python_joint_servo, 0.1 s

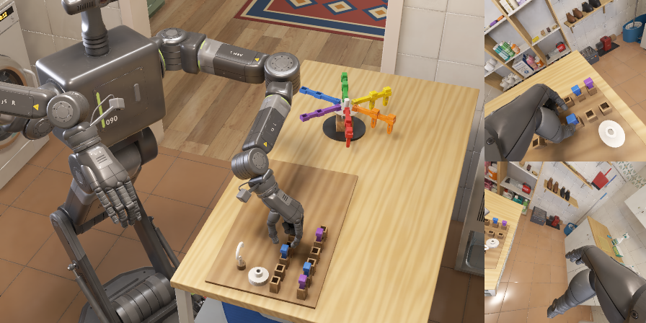R joints -14 134 31 114 106 -55 50, 433 -258 377, 0 0 -100, 100 0 0, 96, tips 15 -12 123, 21 106 124, 4 106 125, -13 107 122, -28 104 102. L joints 88 28 -103 92 49 -73 107, 566 107 97, 7 -15 -99, -88 -47 1, 17, tips 15 -24 125, 15 -69 125, 6 -43 74, -10 -40 66, -22 -39 59. Torso joints 377. Base. Camera 1416 -774 1352, -58 51 -63, 68 73 -3
right.servo_j([-0.242, 2.344, 0.541, 1.997, 1.846, -0.958, 0.868])
right.gripper.move(0.096)
right.move_thumb(0.015, -0.012, 0.123)
right.move_index(0.021, 0.106, 0.124)
right.move_middle(0.004, 0.106, 0.125)
right.move_ring(-0.013, 0.107, 0.122)
right.move_little(-0.028, 0.104, 0.102)
left.servo_j([1.536, 0.481, -1.800, 1.605, 0.847, -1.279, 1.867])
left.gripper.move(0.017)
left.move_thumb(0.015, -0.024, 0.125)
left.move_index(0.015, -0.069, 0.125)
left.move_middle(0.006, -0.043, 0.074)
left.move_ring(-0.010, -0.040, 0.066)
left.move_little(-0.022, -0.039, 0.059)
torso.move(0.377)
base.move(0.000, 0.000, 0.000)

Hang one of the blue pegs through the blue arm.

left.servo_j([1.508, 0.477, -1.808, 1.593, 0.821, -1.269, 1.885])
left.gripper.move(0.010)
left.move_thumb(0.015, -0.030, 0.125)
left.move_index(0.015, -0.065, 0.125)
left.move_middle(0.006, -0.043, 0.075)
left.move_little(-0.021, -0.039, 0.059)
